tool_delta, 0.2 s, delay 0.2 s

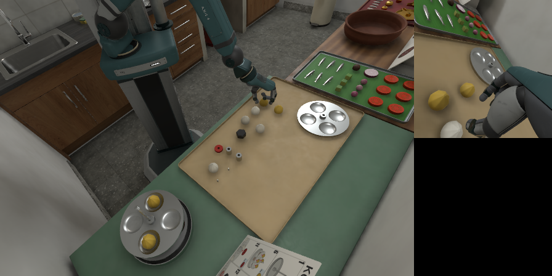R 146 629 641, 2 100 -4, 96 -3 -26, 24, tips 15 19 124, 16 74 125, 6 44 74. Camera 705, -11 79 60, 99 14 0

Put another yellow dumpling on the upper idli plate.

R558497507502494480500t500500500i500499500m500500500
